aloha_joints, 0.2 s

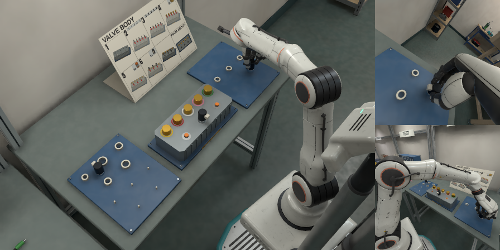R joints 17 17 95 -58 66 65, 618 -283 59, 0 0 -100, 17 -99 0, 22, tips 21 44 176, 34 87 179, 8 87 177, -14 58 85, -30 57 77. Torso joints 387. Base. Camera -111 679 1224, 45 -38 -81, -64 -77 0
[0.295, 0.300, 1.663, -1.015, 1.152, 1.138, 0.16, 0.021, 0.044, 0.176, 0.034, 0.087, 0.179, 0.008, 0.087, 0.177, -0.014, 0.058, 0.085, -0.030, 0.057, 0.077, 0.387, 0.000, 0.000, 0.000]

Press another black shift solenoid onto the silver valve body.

[0.294, 0.286, 1.630, -1.010, 1.198, 1.087, 0.05, 0.024, 0.071, 0.167, 0.031, 0.071, 0.173, 0.008, 0.076, 0.173, -0.015, 0.059, 0.081, -0.030, 0.058, 0.075, 0.387, 0.000, 0.000, 0.000]
